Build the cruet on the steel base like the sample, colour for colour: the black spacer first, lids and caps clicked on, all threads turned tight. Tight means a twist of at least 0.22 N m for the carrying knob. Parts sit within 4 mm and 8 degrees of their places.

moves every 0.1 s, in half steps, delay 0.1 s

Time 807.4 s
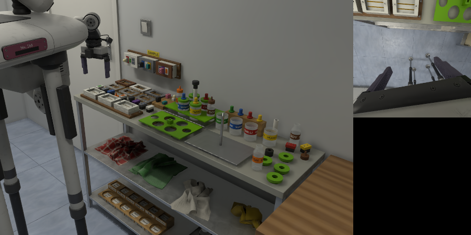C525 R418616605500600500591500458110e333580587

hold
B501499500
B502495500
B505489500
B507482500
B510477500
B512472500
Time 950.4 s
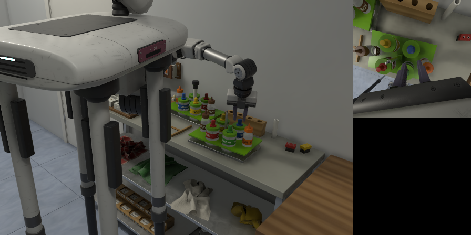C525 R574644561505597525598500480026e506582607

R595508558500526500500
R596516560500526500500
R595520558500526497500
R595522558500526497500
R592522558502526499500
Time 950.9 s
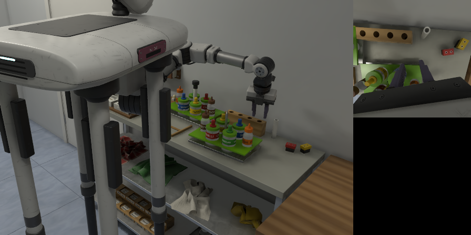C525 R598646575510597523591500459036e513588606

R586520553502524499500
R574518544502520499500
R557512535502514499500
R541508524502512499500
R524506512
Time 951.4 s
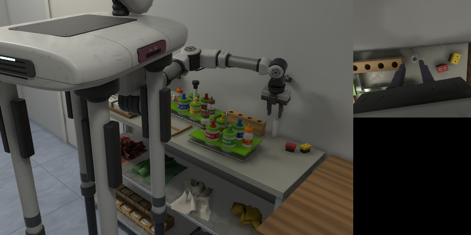C525 R616650587514597521583501444036e522594602

R509504506
hold
hold
hold
R502512499
R502528496
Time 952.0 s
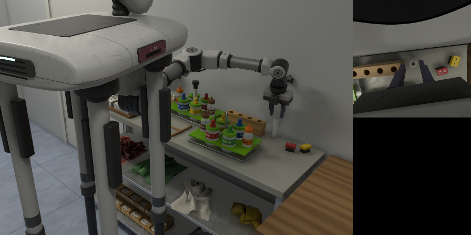C525 R618651588515597521582500442036e524595601

R502542496
R500544497
R500538500
R500530500
R500516500
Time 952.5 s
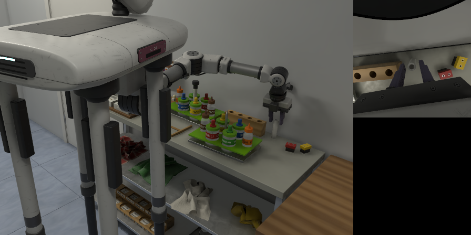C525 R618660588515597521582500443036e524599602

hold
hold
R500500500497500500464
hold
R500502500500500500500
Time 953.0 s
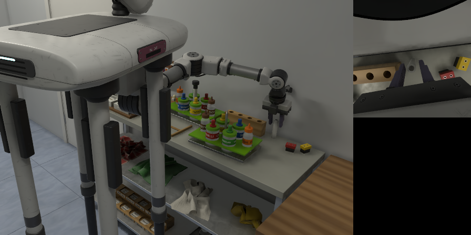C525 R618662587515597521582500442036e524600602

hold
hold
hold
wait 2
R497480500
R490458497
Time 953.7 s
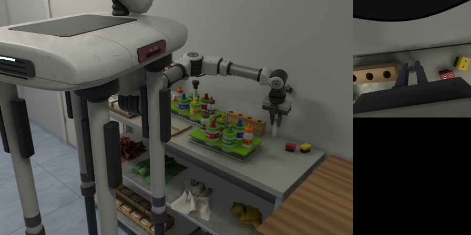C525 R618662587515597521582500443019e524600602

R474434492
R456424488e464464515
R438420485
R427420480
R415428477
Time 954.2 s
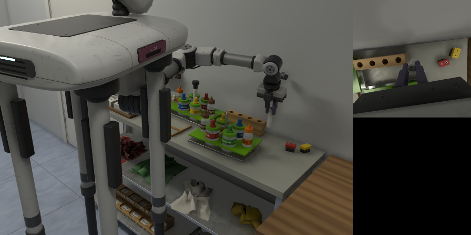C525 R608645585515597521582500442019e518592605

R407436473
R401444473
R401446473
R400448471
R401448473
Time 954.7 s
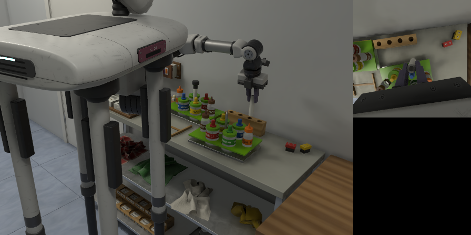C525 R585630578515596521582500442019e500582609

R409452474
R420458478
R438468482
R455478487
R477488493
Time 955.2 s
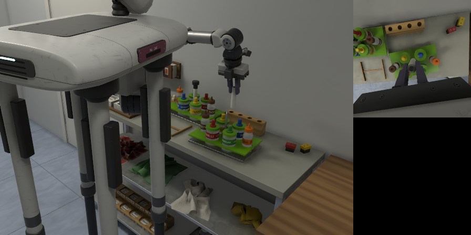C525 R565620572515597521582500442019e485576611

R490496497
hold
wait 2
R494500489499500498500
R487502480
R483506478
